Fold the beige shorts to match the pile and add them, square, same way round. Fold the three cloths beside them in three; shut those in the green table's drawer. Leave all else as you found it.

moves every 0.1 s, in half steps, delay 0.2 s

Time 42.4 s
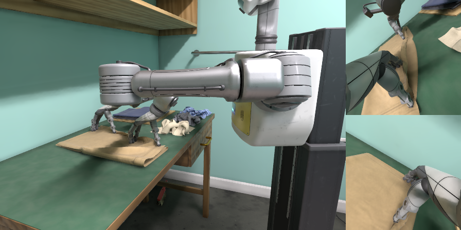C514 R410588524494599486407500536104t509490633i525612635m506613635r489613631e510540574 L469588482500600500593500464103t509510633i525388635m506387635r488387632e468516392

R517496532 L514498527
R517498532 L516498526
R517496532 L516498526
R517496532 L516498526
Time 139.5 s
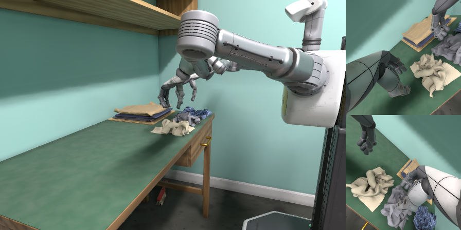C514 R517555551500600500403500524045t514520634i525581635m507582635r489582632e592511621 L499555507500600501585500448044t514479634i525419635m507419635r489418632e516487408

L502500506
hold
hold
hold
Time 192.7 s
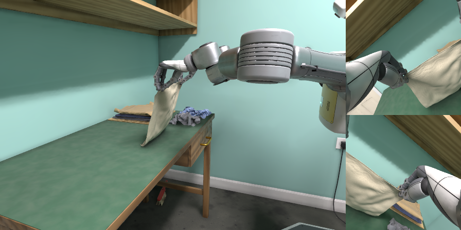C514 R506528530453587517418450529000t518547633i527554636m506550635r489551631e604520583 L486527478454587520579550465000t518455634i526444636m507447636r489449631e547500371

R478414503497500492500t505539476 L478416503496498491500t506460476e502446528
R483414500497500492500t505539476 L483414500497500492500t506460476
R486418498498500494500t505539476 L486416498498500494500t506460476
R489424495499500496500t505539476 L489424495498500497500t506460476
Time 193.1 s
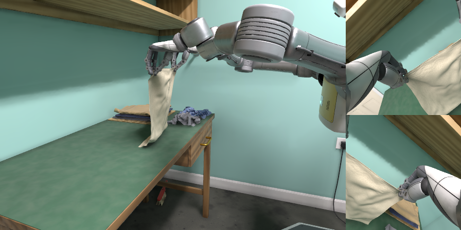C514 R500511531460591514415458530000t518548633i527554636m506550635r489551631e599508578 L479512479461591517583542464000t518455634i526444636m507447636r489449631e548488376

R494436495499500498500t505539476e490458475 L492436496498498497500t506460476
R498450497499500498500t505539476e495464482 L496448498t506460476
R499464498t505539476 L500464497t506460476
Rt505539476 L502482499t506460476
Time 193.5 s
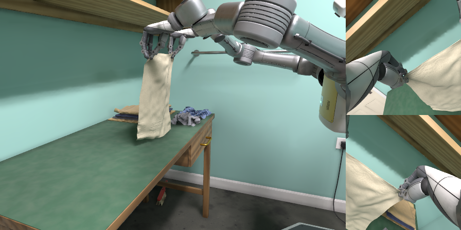C514 R497497530464592513413462531000t518548633i527554636m506550635r489551631e597497572 L476497478465592515585538463000t518455634i526444636m507447636r489449631e549481380

Rt505539476 Lt506460476
Rt505539476 Lt506460476
R504498502t505539476 Lt506460476
Rt505539476 Lt506460476
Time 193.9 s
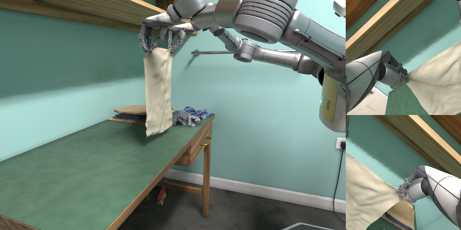C514 R496492530464593513413462531000t518548633i527554636m506550635r489551631e596494571 L476492478465593515585538464000t518455634i526444636m507447636r489449631e549479381

Rt505539476 Lt506460476
R506498501t505539476 L506498501t506460476
R506498501t505539476 Lt506460476
Rt505539476 Lt506460476
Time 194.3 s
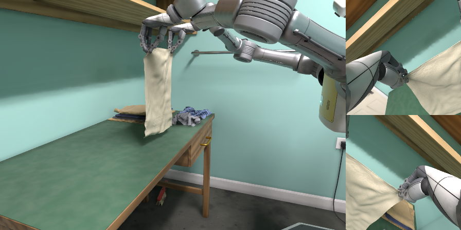C514 R496492530464593513413462531000t518548633i527554636m506550635r489551631e597494571 L476492478465593515585538464000t518455634i526444636m507447636r489449631e549479381

Rt505539476 L504498499t506460476
Rt505539476 Lt506460476
Rt505539476 Lt506460476
Rt505539476 Lt506460476
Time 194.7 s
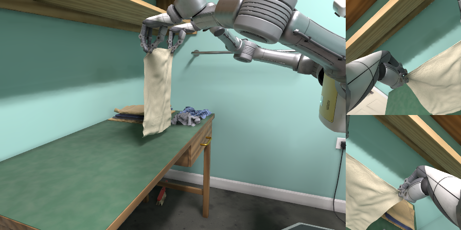C514 R497492530464593513413462531000t518548633i527554636m506550635r489551631e597494571 L476492478465593515585538464000t518455634i526444636m507447636r489449631e549479381

Rt505539476 Lt506460476
Rt505539476 Lt506460476
Rt505539476 Lt506460476
Rt505539476 Lt506460476
